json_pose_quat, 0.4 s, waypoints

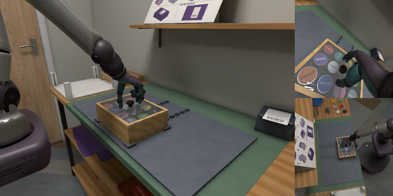R 466 16 110, -1 1 -100, 100 1 -1, 70, tips 15 4 124, 24 89 126, 6 89 125, -10 41 66, -21 39 59. Base. Camera 93 -549 394, 59 72 -37, 77 -64 -1
{"arm": {"position": [0.466, 0.016, 0.110], "rotation": [0.009, -0.703, -0.711, 0.002], "gripper": 0.070, "thumb": [0.015, 0.004, 0.124], "index": [0.024, 0.089, 0.126], "middle": [0.006, 0.089, 0.125], "ring": [-0.010, 0.041, 0.066], "little": [-0.021, 0.039, 0.059]}, "base": [0.000, 0.000, 0.000]}

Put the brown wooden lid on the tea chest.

{"arm": {"position": [0.457, 0.016, 0.178], "index": [0.023, 0.090, 0.126], "middle": [0.006, 0.090, 0.125], "ring": [-0.010, 0.041, 0.065]}}
